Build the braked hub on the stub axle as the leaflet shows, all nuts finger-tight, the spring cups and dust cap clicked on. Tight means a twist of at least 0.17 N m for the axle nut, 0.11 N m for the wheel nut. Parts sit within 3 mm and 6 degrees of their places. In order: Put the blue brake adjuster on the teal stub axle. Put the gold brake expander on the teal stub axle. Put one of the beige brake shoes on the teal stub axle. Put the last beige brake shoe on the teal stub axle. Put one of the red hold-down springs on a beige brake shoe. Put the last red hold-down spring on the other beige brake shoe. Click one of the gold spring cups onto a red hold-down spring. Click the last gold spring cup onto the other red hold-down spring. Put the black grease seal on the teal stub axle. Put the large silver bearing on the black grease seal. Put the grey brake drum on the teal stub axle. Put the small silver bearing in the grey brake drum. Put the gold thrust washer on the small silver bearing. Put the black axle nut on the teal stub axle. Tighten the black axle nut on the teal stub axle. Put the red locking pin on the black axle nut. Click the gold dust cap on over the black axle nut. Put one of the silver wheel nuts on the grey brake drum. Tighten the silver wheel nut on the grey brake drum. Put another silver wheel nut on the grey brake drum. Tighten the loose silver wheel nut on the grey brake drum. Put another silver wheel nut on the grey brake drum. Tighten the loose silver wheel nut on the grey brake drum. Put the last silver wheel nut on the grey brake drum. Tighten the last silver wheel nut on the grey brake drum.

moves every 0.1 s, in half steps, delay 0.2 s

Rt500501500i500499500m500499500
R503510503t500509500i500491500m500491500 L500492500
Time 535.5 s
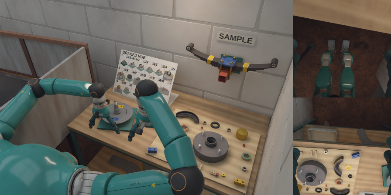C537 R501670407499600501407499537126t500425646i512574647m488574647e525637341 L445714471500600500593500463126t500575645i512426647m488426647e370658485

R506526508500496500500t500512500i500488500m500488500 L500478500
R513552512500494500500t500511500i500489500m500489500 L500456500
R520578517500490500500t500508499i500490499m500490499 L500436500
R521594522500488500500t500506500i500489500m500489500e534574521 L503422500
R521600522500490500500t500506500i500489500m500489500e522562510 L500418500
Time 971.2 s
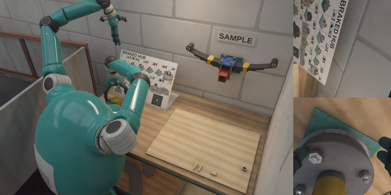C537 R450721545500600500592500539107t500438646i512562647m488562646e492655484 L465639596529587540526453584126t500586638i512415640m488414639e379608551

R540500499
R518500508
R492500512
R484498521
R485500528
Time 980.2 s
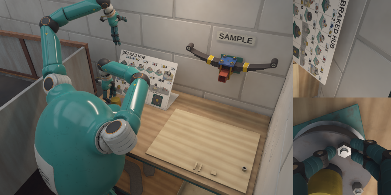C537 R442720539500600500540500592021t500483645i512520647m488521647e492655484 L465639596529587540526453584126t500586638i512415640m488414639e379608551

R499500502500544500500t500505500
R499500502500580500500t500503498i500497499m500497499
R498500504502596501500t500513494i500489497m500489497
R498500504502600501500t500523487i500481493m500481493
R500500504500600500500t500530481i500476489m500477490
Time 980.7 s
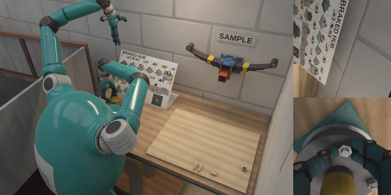C537 R441720539500600500573500568015t500487645i512519646m488520646e492655484 L465639596529587540526453584126t500586638i512415640m488414639e379608551

R502498505500594500500m500482492
R503498503501560498500t500529482i500475489m500481492
R503498503
R504498502500504500500
hold
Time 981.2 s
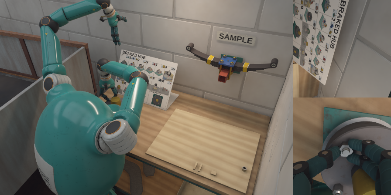C537 R441721540500600500600500502008t500490644i512517646m488514644e491653484 L465639596529587540526453584126t500586638i512415640m488414639e379608551

Rt500523487i500481492m500486494
Rt500508496i500493498m500495498
Rt500499500i500501500m500501500
Rt500498500i500502500m500502500
Rt500498500i500504500m500503500
Rt500497499i500504500m500504500
R499496502t500491500i500505500m500507501
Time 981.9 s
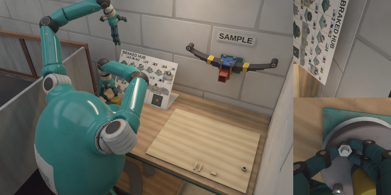C537 R441721540500600500600500502014t500486645i512519646m488516645e491653484 L465639596529587540526453584126t500586638i512415640m488414639e379608551

R499482502t500489500i500502500m500505501
R498462499t500492501i500501501
R501432498t500497501m500502501
R504412495
R524412482500502500500
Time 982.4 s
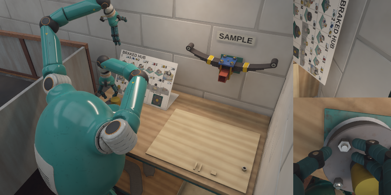C537 R441715540500600500600500502030t500475645i512523646m488522646e491651484 L465639596529587540526453584126t500586638i512415640m488414639e379608551

R547430464500504500500
R573466452500506500500
R586502443498506499500
R590520438498506499500
R591522436498506499500
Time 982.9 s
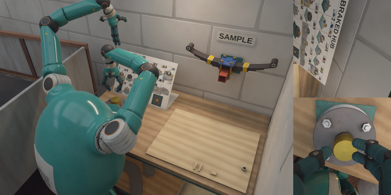C537 R453698532500600501600500498030t500476646i512523647m488523646e502640478 L465639596529587540526453584126t500586638i512415640m488414639e379608551

R590520438498506499500
R589520440500506500500
R592520439499506502500
R590520438497508501500
R590520438498508499500
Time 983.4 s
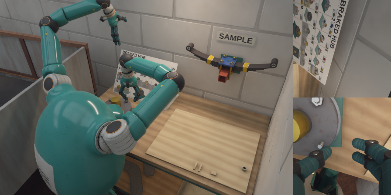C537 R478703515500600501600500493030t500476646i512523647m488523646e528642463 L465639596529587540526453584126t500586638i512415640m488414639e379608551

R590520438498506499500
R589520440498506499500
R589520440498506499500
R590520438498506499500
R588520439498506499500
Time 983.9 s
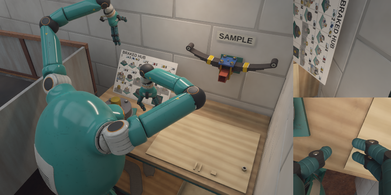C537 R502709498500600500599500486030t500476646i512523647m488523646e546646440 L465639596529587540526453584126t500586638i512415640m488414639e379608551

R588520437499506497500e523502407
R590520438499508497500
R590518438499508497500
R589520440498506499500
R587520441498506499500
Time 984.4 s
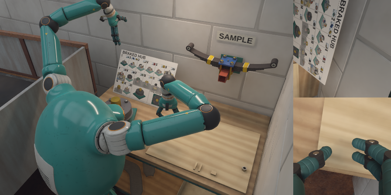C537 R527714481501600500598499480030t500476646i512523647m488523646e554648414 L465639596529587540526452584126t500586638i512415640m488414639e379608551

R589520440499506497500
R590518438499506497500
R588518439498506499500e489494438
R588520439499508497500
R588518439499508497500
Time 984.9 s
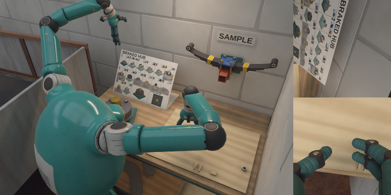C537 R551720464502600499597498474030t500476646i512523647m488523646e554650392 L465639596529587540526453584126t500586638i512415640m488414639e379608551

R588520439499506497500
R589518440501506498500
R589520440501506498500
R588520439499506497500
R588518439499506497500
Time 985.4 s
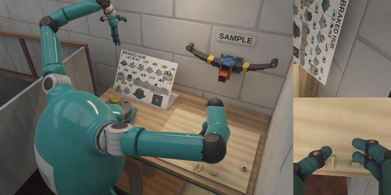C537 R575725447503600498595497468030t500476646i512523647m488523646e551650379 L465639596529587540526453584126t500586638i512415640m488414639e379608551

R588518439499508497500
R587518441499508497500
R582518447501506498500e505508509
R564514457
R541508473500502500500
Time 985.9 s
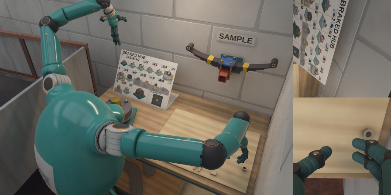C537 R599730431504600497592495462030t500476646i512523647m488523646e550653376 L465639596529587540526453584126t500586638i512415640m488414639e379608551

R520506485
hold
R500500500499500497500
hold
hold
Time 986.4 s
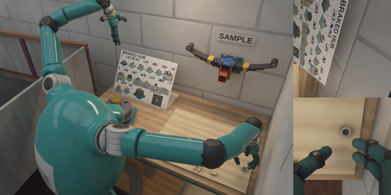C537 R607732425504600498592495461030t500476646i512523647m488523646e551655378 L465639596529587540526453584126t500586638i512415640m488414639e379608551

R508514506500492500500
R516528512500486500500
R516536514499486502500
R513536510500488500500
R506534505
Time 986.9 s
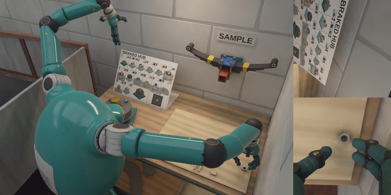C537 R609736427505600498594495467030t500476646i512523647m488523646e552657380 L465639596529587540526453584126t500586638i512415640m488414639e379608551

R502528501
R500518500
hold
R500500500
hold
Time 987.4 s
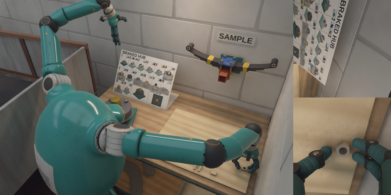C537 R610743428505600498595495471030t500476646i512523647m488523646e553661383 L465639596529587540526453584126t500586638i512415640m488414639e379608551

Rt500505500i500495500m500497501
Rt500506500m500496501
R497500501t500506500i500494500m500495500
Rt500506500i500494500m500494500
Rt500506500i500494500m500494500
Rt500506500i500494500m500494500
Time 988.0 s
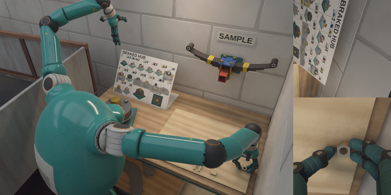C537 R610743428505600498595495471020t500482646i512518647m488519647e553661383 L465639596529587540526453584126t500586638i512415640m488414639e379608551

Rt500501500i500497500m500494500
Rt500504498i500497498m500497498
Rt500509496i500493497m500494497
Rt500514494i500490496m500491496
Rt500514494
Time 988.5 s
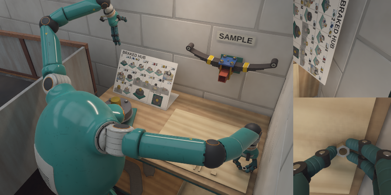C537 R610743428505600498595495471012t500485646i512513647m488514647e553661383 L465639596529587540526453584126t500586638i512415640m488414639e379608551

Ri500490496m500491496
Rm500491496
R500498500
R499488502
R497476503
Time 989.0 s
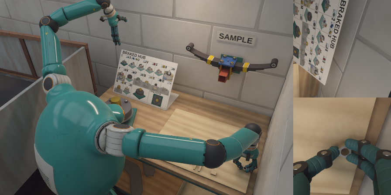C537 R610743428505600498595495471007t500488645i512512646m488513646e553661383 L465639596529587540526453584126t500586638i512415640m488414639e379608551

R488466508
R477462511
R474466512499498502500
R480474510
R490488507
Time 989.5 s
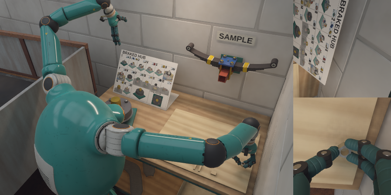C537 R607736430505600498595495471008t500488645i512512646m488513646e552658381 L465639596529587540526453584126t500586638i512415640m488414639e379608551

R498496504
hold
hold
R483498508
R463496518500498500500
R439490531500496500500
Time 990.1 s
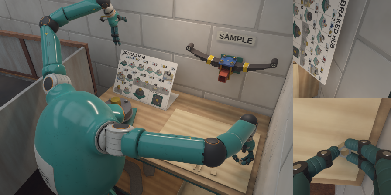C537 R605733431504600498596495471008t500488645i512512646m488513646e552656380 L465639596529587540526453584126t500586638i512415640m488414639e379608551

R419488542500494500500
R409486549499492502500
R407486549499492502500
R404486550499494502500e502486510
R404486550501494503500e504486515
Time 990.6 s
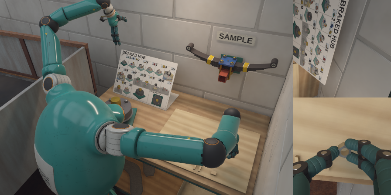C537 R587731440504600498597495476008t500488645i512512646m488513646e551653377 L465639596529587540526453584126t500586638i512415640m488414639e379608551

R404486550501492503500
R404486550501492503500
R404486550499494502500
R406486551499494502500
R407486549501492503500
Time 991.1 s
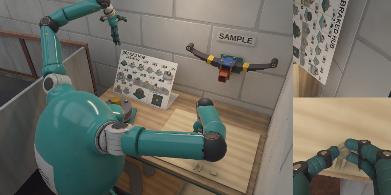C537 R561727454503600498598496482008t500488645i512512646m488513646e552651382 L465639596529587540526453584126t500586638i512415640m488414639e379608551

R404486550501492503500e509498561
R405486549499494502500
R404486550500494500500
R406488551502492501500
R406486551501492503500
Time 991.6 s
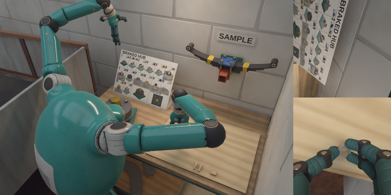C537 R535722468502600498599497489008t500488645i512512646m488513646e555651398 L465639596529587540526452584126t500586638i512415640m488414639e379608551

R403486552501492503500e489496596
R404486550501492503500
R404486550499494502500
R404486550500494500500
R406486551502492501500
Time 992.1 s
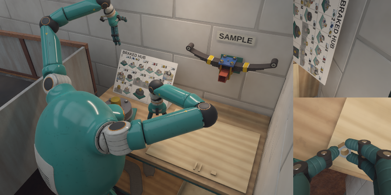C537 R509719482501600499600499496008t500488645i512512646m488513646e553651423 L465639596529587540526453584126t500586638i512415640m488414639e379608551

R404484550501492503500
R404484550501494503500
R404486550502494501500e436486585
R407486549502492501500
R413486546501492503500
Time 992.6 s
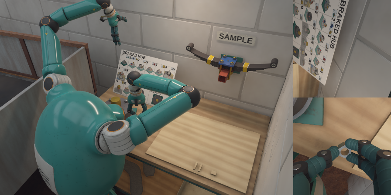C537 R482715496501600499600499502008t500488645i512512646m488513646e541650450 L465639596529587540526453584126t500586638i512415640m488414639e379608551

R431490534501494503500
R453494525
R477496511
hold
hold
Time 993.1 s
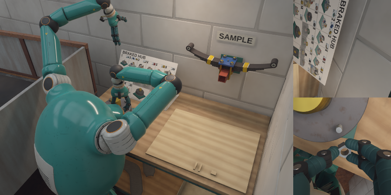C537 R462712506500600500600500508008t500488645i512513646m488513646e525648467 L465639596529587540526453584126t500586638i512415640m488414639e379608551

R502500501
R501500503
R499504513500500496500
R496508522502500490500
R495512526502500490500
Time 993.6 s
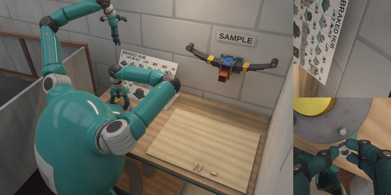C537 R461712507500600500600500508008t500488645i512513646m488513646e525648467 L465639596529587540526453584126t500586638i512415640m488414639e379608551

R496516522502500492500
R499522513
R500522504
R500522500500500500500
R500522500
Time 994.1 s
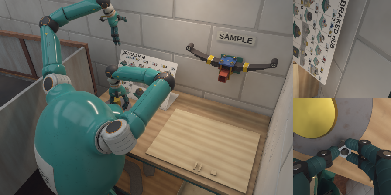C537 R461715512507600501599493508008t500488645i512513646m488513646e519648471 L465639596529587540526453584126t500586638i512415640m488414639e379608551

R500514500
hold
hold
hold
R502504501
hold
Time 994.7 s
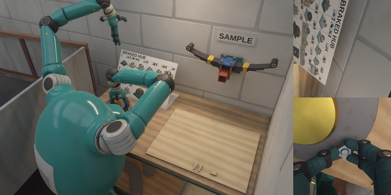C537 R461719512507600501599493508008t500488645i512512646m488513646e519651472 L465639596529587540526453584126t500586638i512415640m488414639e379608551

hold
Rt500509496i500493497m500493498
Rt500503499i500497499m500498499
Rt500499500i500501500m500501500
Rt500498500i500502500m500502500
Rt500497500i500504500m500503500
Rt500496500i500505500m500505500
Rt500487500i500514500m500514500
Rt500480500i500523500m500525500
Rt500475500i500526500m500528500
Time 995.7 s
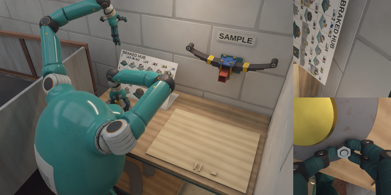C537 R461720512507600501599493508017t500483645i512517646m488517646e519651472 L465639596529587540526453584126t500586638i512415640m488414639e379608551

Rt500473500i500526500m500527500
Rt500473500i500526500m500525500
Rt500477500i500521500m500518500
Rt500483499m500511500
Rt500487498
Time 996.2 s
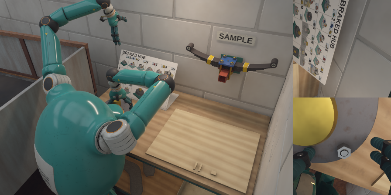C537 R461720512507600501599493508092t500445646i512554647m488556647e519651472 L465639596529587540526453584126t500586638i512415640m488414639e379608551

hold
hold
Rt500502501
Rt500505501
Rt500506501
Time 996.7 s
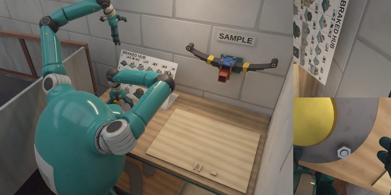C537 R461720512507600501599493508113t500433645i512563647m488563647e520651472 L465639596529587540526453584126t500586638i512415640m488414639e379608551

Rt500505501
R504502500t500504501
R511502501499500502500
R516502499t500503501
R519502498499500502500t500503501
R521502498498500504500
R521500498500500504500
R521500498501500503500t500502500
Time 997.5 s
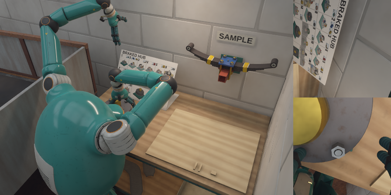C537 R464720512505600501600495508110t500436646i512563647m488563647e522652470 L465639596529587540526453584126t500586638i512415640m488414639e379608551

R521500498499500502500t500500499
R520500500498500504500t500498500
R520500500t500498500
R516500499501500503500
R510500498
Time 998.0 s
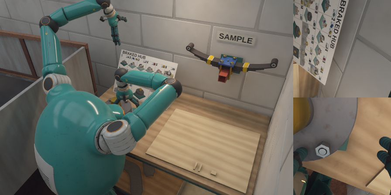C537 R469720512501600500600499508108t500437646i512563647m488563647e527653466 L465639596529587540526453584126t500586638i512415640m488414639e379608551

hold
R500500500
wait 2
R501500494
R505500489
R523500489
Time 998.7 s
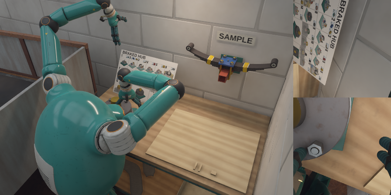C537 R471720511500600500600500508110t500436646i512563647m488563647e529653464 L465639596529587540526453584126t500586638i512415640m488414639e379608551

R536500493
R521500503
R498500514
R490500526
R496498533t500501500
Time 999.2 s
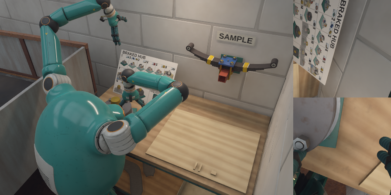C537 R476720510500600500600500508111t500435646i512563647m488563647e533653461 L465639596529587540526453584126t500586638i512415640m488414639e379608551

R504498535500502500500
R507500528t500505501
R491500509t500506501
R472500489t500506501
R477500469t500504501
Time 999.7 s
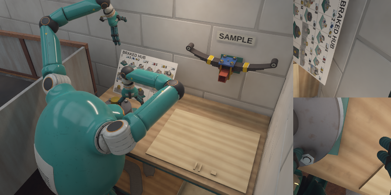C537 R475720516500600500600500508113t500432645i512563647m488563647e529654465 L465639596529587540526453584126t500586638i512415640m488414639e379608551

R498500462t500500501
R525500470t500498500
R537500486
R521500503
R498500514
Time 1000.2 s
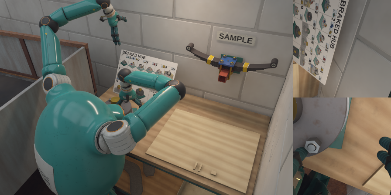C537 R473720510500600500600500508109t500437646i512563647m488563647e531653462 L465639596529587540526453584126t500586638i512415640m488414639e379608551

R490500526
R495500535t500502500
R502498534
R507498528t500505501
R491500509t500506501
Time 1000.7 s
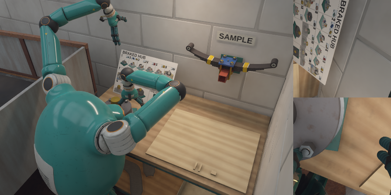C537 R475720513500600499600500509114t500432645i512563647m488563647e530654463 L465639596529587540526452584126t500586638i512415640m488414639e379608551

R472500489t500507502
R477500469t500505501
R498500462t500500501
R524500471t500498500
R537500486
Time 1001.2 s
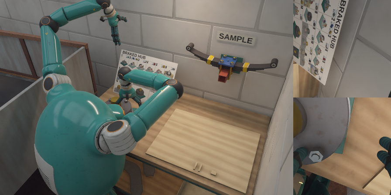C537 R471720513500600500600500508107t500438646i512563647m488563647e528654465 L465639596529587540526453584126t500586638i512415640m488414639e379608551

R521500503
R498500514
R490500526
R495500535
R504500535t500502500
